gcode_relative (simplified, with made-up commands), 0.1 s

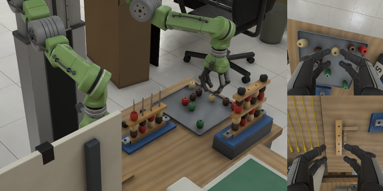R 553 -271 130, 0 0 -100, -1 100 0, 45, tips 18 -30 147, 18 31 146, -18 31 146, -18 -31 146. L 486 337 67, -1 -1 -100, 98 18 -1, 22, tips 18 19 147, 18 -19 147, -18 -19 147, -18 19 147. Base. Camera 1361 -853 1019, -60 57 -57, 67 74 3

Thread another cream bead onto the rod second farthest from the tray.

T1 G91 G1 X0.0 Y0.0 Z0.0 A0.0 B0.0 C0.0 S45.6
T2 G91 G1 X-0.4 Y0.3 Z-3.6 A0.0 B0.0 C0.0 S22.3
